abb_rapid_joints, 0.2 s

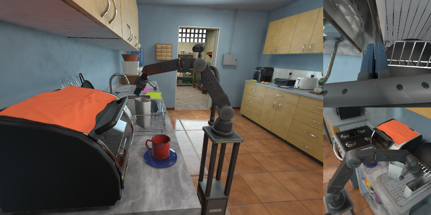R joints 16 28 74 -2 49 -18, 543 -217 1117, 44 -16 -88, 0 98 -18, 2. Camera 465 818 1353, -9 -94 -32, -100 9 2
MoveAbsJ [16.5,28.4,74.2,-2.4,49.4,-17.8], vmax, fine, tool0;
g_MoveTo 2.0;

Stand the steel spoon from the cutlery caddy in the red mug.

MoveAbsJ [16.5,27.9,68.0,-2.2,56.1,-18.2], vmax, fine, tool0;
g_MoveTo 0.1;
